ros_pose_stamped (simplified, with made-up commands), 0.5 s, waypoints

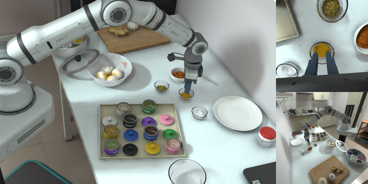R 598 -426 55, 0 0 -100, 87 50 0, 18. Base. Camera -519 -874 1086, 63 39 -67, 57 -82 7
pose: {position: {x: 0.5980, y: -0.4256, z: 0.0547}, orientation: {x: -0.500, y: -0.866, z: -0.001, w: 0.002}}
gripper: {position: 0.0180}
base: {forward: 0.0000, left: 0.0000, turn_left: 0.000}

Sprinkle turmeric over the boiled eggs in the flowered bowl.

pose: {position: {x: 0.5981, y: -0.4257, z: 0.0235}, orientation: {x: -0.500, y: -0.866, z: -0.001, w: 0.001}}
base: {forward: -0.0002, left: 0.0000, turn_left: 0.000}
